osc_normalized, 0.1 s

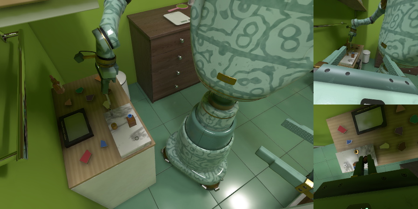R 348 -393 222, 26 -13 -96, -44 -90 0, 11. L 317 158 381, -27 -96 -7, -95 28 -12, 110. Base. Camera 584 51 676, -51 -38 -77, -60 80 -1

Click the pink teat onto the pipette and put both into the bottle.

[-0.016, 0.119, -0.020, 0.001, 0.005, 0.091, 0.97, 0.000, 0.000, 0.000, 0.000, 0.000, 0.000, -1.00, 0.000, 0.000, 0.000]
